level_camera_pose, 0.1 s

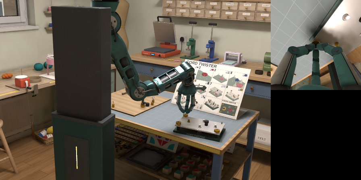R 278 574 1530, 0 100 -1, -36 -1 -93, 5, tips 0 -11 152, 10 6 153, -9 5 153. Base. Camera 651, 1 29 96, 100 -2 0
R570643633500600499464499407005t500500500i500500500m500500500 B500500500

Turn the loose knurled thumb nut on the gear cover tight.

R570645633500600499515499401006
